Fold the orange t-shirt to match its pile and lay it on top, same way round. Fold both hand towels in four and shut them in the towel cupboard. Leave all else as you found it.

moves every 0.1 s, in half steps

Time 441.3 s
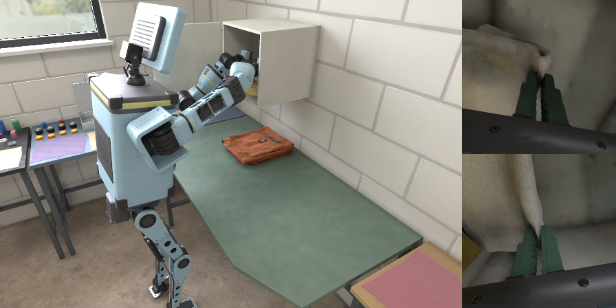C531 R558608638587514548512401507007e498600535 L539607673587515548513401507008e435648626

R441520468500500503500 L442520469
R441524468499500504500 L442528469497500503500
R452522473 L452524473
R476510485 L476512485
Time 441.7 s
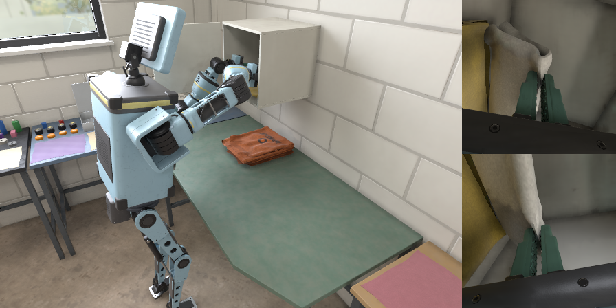C531 R546612631586516548514401508007e503596528 L527611666586516548514401508008e430660624

R494502498
hold
hold
hold
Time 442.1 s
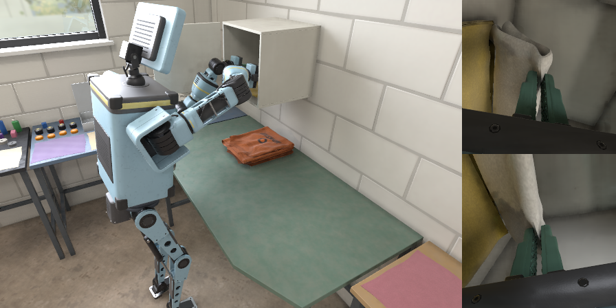C531 R546613631586516548514401508007e503596528 L526612666586516548514401508008e430661624

hold
R498498499 L498498499
hold
L501498498
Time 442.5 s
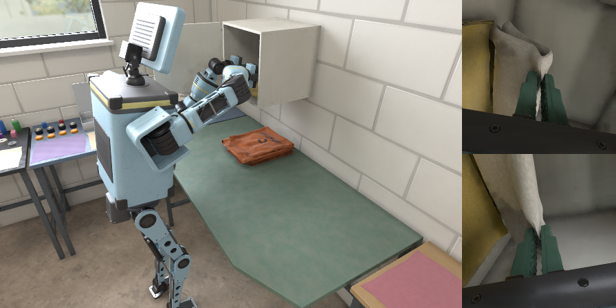C531 R545613630586516548514401508007e503596528 L526612666586516548514401508008e430661624

hold
hold
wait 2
R491512495497500503500 L490514497500500503500
R483524489498500506500e504494493 L481526492498500506500
